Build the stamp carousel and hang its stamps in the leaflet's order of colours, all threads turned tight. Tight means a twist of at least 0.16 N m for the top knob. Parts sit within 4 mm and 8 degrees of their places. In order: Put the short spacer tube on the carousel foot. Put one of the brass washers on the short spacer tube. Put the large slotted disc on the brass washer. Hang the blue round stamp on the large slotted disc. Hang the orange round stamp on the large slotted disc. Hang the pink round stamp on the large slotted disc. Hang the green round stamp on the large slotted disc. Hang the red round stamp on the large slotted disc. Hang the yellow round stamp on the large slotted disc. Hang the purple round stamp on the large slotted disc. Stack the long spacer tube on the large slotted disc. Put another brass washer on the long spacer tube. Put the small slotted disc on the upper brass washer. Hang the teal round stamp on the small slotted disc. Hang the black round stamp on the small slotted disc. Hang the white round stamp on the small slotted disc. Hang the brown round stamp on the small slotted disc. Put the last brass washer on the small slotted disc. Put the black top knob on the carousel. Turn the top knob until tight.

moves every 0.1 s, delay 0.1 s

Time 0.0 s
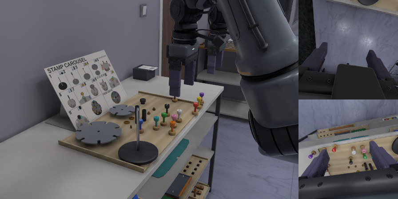C523 R567583526500600500453500412094e640495515 L524570437500600500547500588094e518473361

hold
R500499500 L500499500
R500495500e500495500 L500495500e500495500
R500490500e500490500 L500490500e500490500
R500485500e500485500 L500485500e500485500
R500482500e500482500 L500482500e500482500
R500478500e500479499 L500478500e501479499
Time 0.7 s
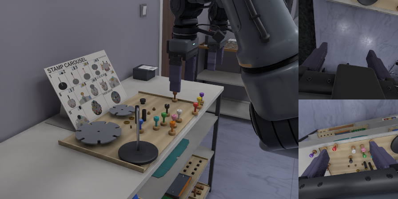C523 R567578526500600500453500412094e640491515 L524566437500600500547500588094e518470361

R500475500e500478498 L500476500e501479499
R500476500e500478499 L500476500e501479499
R500479500e500479500 L500479500e500479500
R500479500e500479500 L500479500e500479500
R500479500e500479500 L500479500e500479500
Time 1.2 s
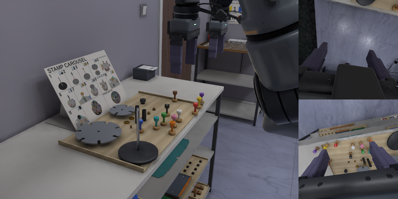C523 R567566526500600500453500412094e640479514 L524554437500600500547500588094e518458360

R500480501e500480501 L500480500e500480501
R500480500e500480500 L500480500e500480500
R500481500e500480500 L500481500e500480500
R500480500e500479500 L499480500e500480500
R500480500e500480501 L500480500e500480501
